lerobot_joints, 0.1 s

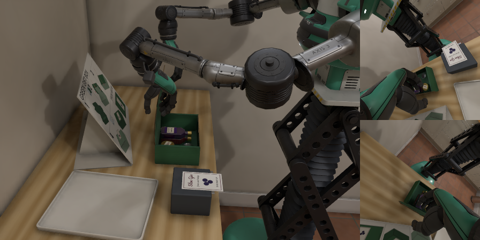R joints 59 38 -60 82 75 -97 -139, 516 -200 232, 49 6 -87, -87 11 -49, 38, tips 15 20 124, 21 73 125, 4 74 125, -13 74 122, -28 76 109. L joints 63 23 -59 64 88 -99 -128, 514 102 241, 28 -17 -94, 90 38 20, 30, tips 15 -24 125, 21 -70 125, 4 -69 125, -13 -70 121, -28 -72 109. Torso joints 405. Base. Camera 432 921 671, 1 -87 -49, -100 -4 4
{"right_j1.pos": 59.5, "right_j2.pos": 38.0, "right_j3.pos": -60.1, "right_j4.pos": 81.9, "right_j5.pos": 74.5, "right_j6.pos": -97.2, "right_j7.pos": -138.9, "right_grip.pos": 40, "right_thumb_x.pos": 14.9, "right_thumb_y.pos": 20.2, "right_thumb_z.pos": 124.5, "right_index_x.pos": 21.0, "right_index_y.pos": 73.2, "right_index_z.pos": 125.4, "right_middle_x.pos": 3.9, "right_middle_y.pos": 73.6, "right_middle_z.pos": 125.2, "right_ring_x.pos": -12.6, "right_ring_y.pos": 73.6, "right_ring_z.pos": 121.7, "right_little_x.pos": -27.8, "right_little_y.pos": 75.9, "right_little_z.pos": 109.4, "left_j1.pos": 63.2, "left_j2.pos": 23.4, "left_j3.pos": -58.8, "left_j4.pos": 64.2, "left_j5.pos": 87.7, "left_j6.pos": -98.9, "left_j7.pos": -127.9, "left_grip.pos": 31, "left_thumb_x.pos": 15.3, "left_thumb_y.pos": -24.5, "left_thumb_z.pos": 124.5, "left_index_x.pos": 21.5, "left_index_y.pos": -69.7, "left_index_z.pos": 125.4, "left_middle_x.pos": 3.7, "left_middle_y.pos": -68.8, "left_middle_z.pos": 125.1, "left_ring_x.pos": -12.6, "left_ring_y.pos": -69.6, "left_ring_z.pos": 121.4, "left_little_x.pos": -27.8, "left_little_y.pos": -71.7, "left_little_z.pos": 109.2, "t1.pos": 405.5, "forward.pos": 0.0, "left.pos": 0.0, "turn_left.pos": 0.0}

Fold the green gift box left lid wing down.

{"right_j1.pos": 60.5, "right_j2.pos": 37.3, "right_j3.pos": -58.6, "right_j4.pos": 73.5, "right_j5.pos": 79.1, "right_j6.pos": -101.0, "right_j7.pos": -142.9, "right_grip.pos": 31, "right_thumb_x.pos": 15.4, "right_thumb_y.pos": 27.1, "right_thumb_z.pos": 123.4, "right_index_x.pos": 21.1, "right_index_y.pos": 68.7, "right_index_z.pos": 124.9, "right_middle_x.pos": 3.9, "right_middle_y.pos": 71.0, "right_middle_z.pos": 125.2, "right_ring_x.pos": -12.6, "right_ring_y.pos": 69.6, "right_ring_z.pos": 121.7, "right_little_x.pos": -27.8, "right_little_y.pos": 71.9, "right_little_z.pos": 109.4, "left_j1.pos": 63.2, "left_j2.pos": 23.4, "left_j3.pos": -58.8, "left_j4.pos": 64.1, "left_j5.pos": 87.7, "left_j6.pos": -98.9, "left_j7.pos": -128.0, "left_grip.pos": 31, "left_thumb_x.pos": 15.3, "left_thumb_y.pos": -25.0, "left_thumb_z.pos": 124.0, "left_index_x.pos": 21.5, "left_index_y.pos": -69.6, "left_index_z.pos": 125.5, "left_middle_x.pos": 3.6, "left_middle_y.pos": -69.2, "left_middle_z.pos": 124.9, "left_ring_x.pos": -12.7, "left_ring_y.pos": -69.5, "left_ring_z.pos": 121.4, "left_little_x.pos": -27.0, "left_little_y.pos": -71.5, "left_little_z.pos": 109.2, "t1.pos": 405.5, "forward.pos": 0.1, "left.pos": -0.2, "turn_left.pos": 0.0}
